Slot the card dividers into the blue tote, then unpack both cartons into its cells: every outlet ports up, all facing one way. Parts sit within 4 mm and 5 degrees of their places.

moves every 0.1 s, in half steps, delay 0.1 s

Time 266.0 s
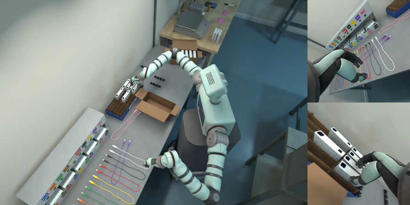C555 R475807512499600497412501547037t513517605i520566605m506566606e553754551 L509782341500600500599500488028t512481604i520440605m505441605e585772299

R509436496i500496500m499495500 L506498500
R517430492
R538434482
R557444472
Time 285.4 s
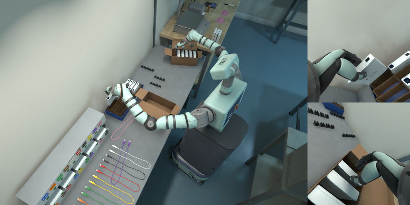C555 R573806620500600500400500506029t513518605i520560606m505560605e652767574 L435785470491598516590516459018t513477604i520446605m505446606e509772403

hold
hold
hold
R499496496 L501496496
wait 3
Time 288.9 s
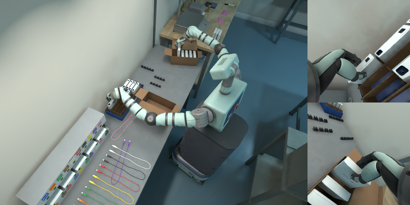C555 R571794619503600500400503506018t513524604i520554606m505554605e649760574 L433812473500600499590500456018t513477604i520446605m505446606e510777415

R474446466487508501500 Lt500496499i500502499m500502499
R457464445481512503500 Lt500501500i500499500m500499500
R446472431474514503500e468486495 Lt500501500i500499500m500499500
R438474425470516502500 L502498499t500502500i500498500m500498500
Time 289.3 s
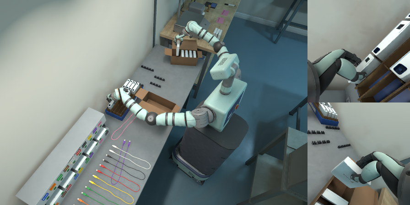C555 R566782612502599490401503512018t513524604i520554606m505554605e645755573 L433814474500600499590500456020t512478604i520446605m505446606e510778416

R436474422470518502500 Lt500502500i500497500m500497500
R436474422470518504500 Lt500505500i500494500m500493500
R437478420470518504500 L503484497m500494500
R437484420468520504500 L505470497
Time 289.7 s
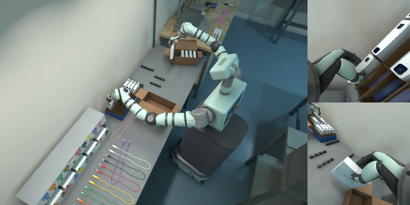C555 R551776595498595468403506524018t513524604i520554606m505554605e638753571 L432814474500600499590500456026t512480604i520442605m505442606e510778416

R437488420468520504500 L506464500505500497500t500501500
R437492420470518504500 L510464501508500492500
R437496420470518504500e464504486 L514472502514498487500
R437498420468518504500i498491497 L518480501517496482500
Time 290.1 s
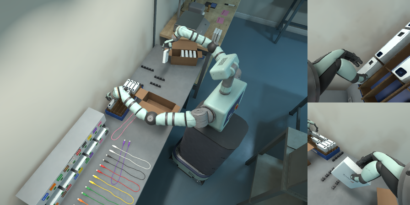C555 R537774577490585448407511536018t513524604i520554606m505554605e631753569 L433808474503600502590499456032t512483604i520439605m505438606e509776415

R437498420468518504500 L522482502522494479500
R439500421470518504500 L524482503525494478500
R439500421470520504500 L524482503525494476500
R437500420470520504500 L526480505526494474500
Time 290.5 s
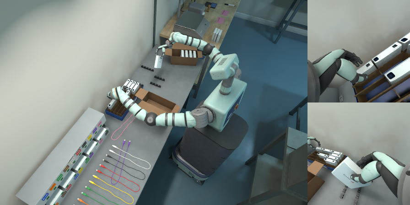C555 R522774559480570431413519545018t513524604i519554606m505554605e623755566 L438804475517597518591492459032t512483604i520439605m505438606e509776413

R437504420470518504500 L526480505525494476500
R439506421468518504500 L526482503525494476500
R439508419468520504500 L526484503525496476500
R439510419470520504500e454512464 L526484505525496476500
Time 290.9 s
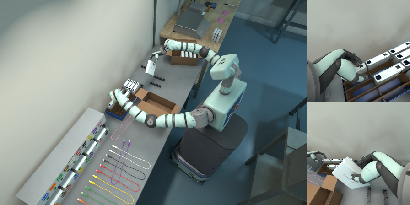C555 R507775541469552420419529551018t513524604i519554606m505554605e614758560 L443801477533587538590483461032t512483604i520439605m505438606e509778411

R439512419470520504500e453512458 L526484505525494476500
R441512421470518504500e449516453 L526482505525494476500
R446512427472518505500e451516451 L526482505525494476500
R453512437476516504500e458514451 L528484506526494474500
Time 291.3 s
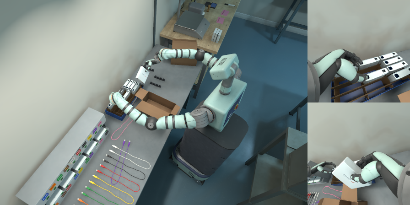C555 R492777522456532416426540554018t513524604i519554606m505554605e604760552 L448797479545571555588474460032t512483604i520439605m505438606e510781408

R467506454482512503500 L529482508528494474500
R481500472489508503500 L527484507527496476500
R493498488 L528486506525496476500
L527484507525494476500
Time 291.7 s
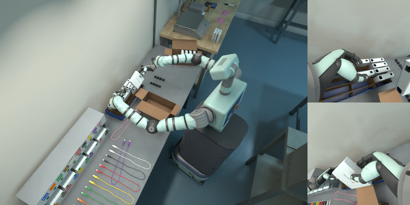C555 R483779512448519416430546554018t513524604i519554606m505554605e597762544 L453794481554549569584466458032t512483604i520439605m505438606e512786405

L527484507525494476500
L529486508525494476500
L529486508525494476500
L528484506525496476500
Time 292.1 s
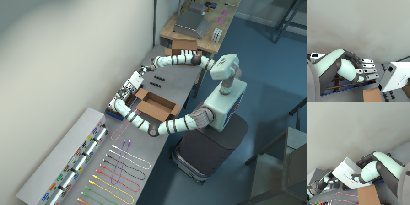C555 R483779511448518417430546554018t513524604i519554606m505554605e597762543 L459791483557524579580460455032t512483604i520439605m505438606e515792402

L529486508525496476500
L527486507525494476500
L525486507525494478500
L523486506522496481500
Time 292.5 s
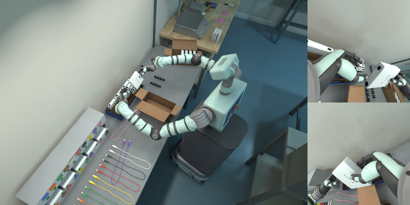C555 R483779511448518417430546554018t513524604i519554606m505554605e597762543 L464787485555498583574455450032t512483604i520439605m505438606e519800400

L517490505514498487500
L512494503508498492500
L508496502
hold
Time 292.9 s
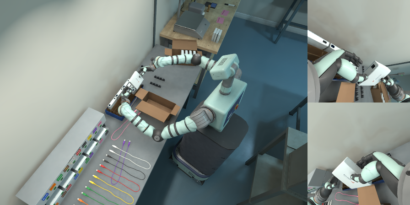C555 R483779511448518417430546554018t513524604i519554606m505554605e597762543 L467785486552482583570453446032t512483604i520439605m505438606e522805399

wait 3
R506496500 L506494502
R508496502
hold
R506496500
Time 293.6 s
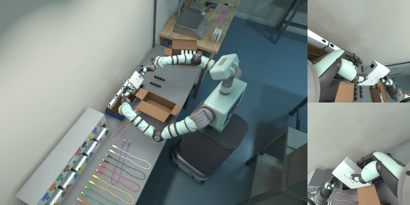C555 R483779511448518417430546554018t513524604i519554606m505554605e597762543 L468785486552482583570453446032t512483604i520439605m505438606e522805399

hold
hold
L512500508505498497500
L522502517507494496500
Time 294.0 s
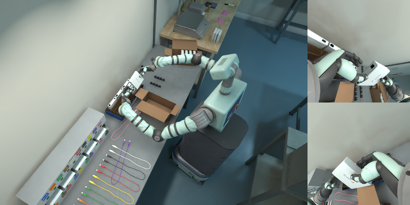C555 R483779512448518417430546554018t513524604i519554606m505554605e597762544 L468785486552482583570453446032t512483604i520439605m505438606e522805399

L527500522507494496500
Rm499494498 L530496527507494496500t500497500i500503500m500504500
L526494528t500495500i500505500m500506500
L518492524t500495500i500505500
